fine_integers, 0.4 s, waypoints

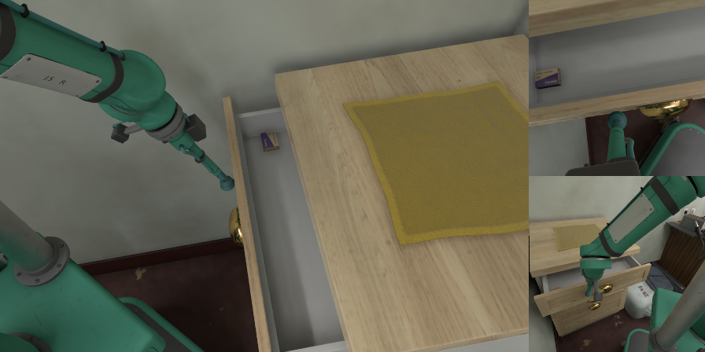R 74 496 771, 26 26 -93, 71 -71 0, 40. Camera 443 183 1424, -40 45 -80, 81 58 -7
7375,49630,77132,-27329,-11295,-5151,4000

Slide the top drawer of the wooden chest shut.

13041,55459,76922,-26288,-10867,-7247,4000
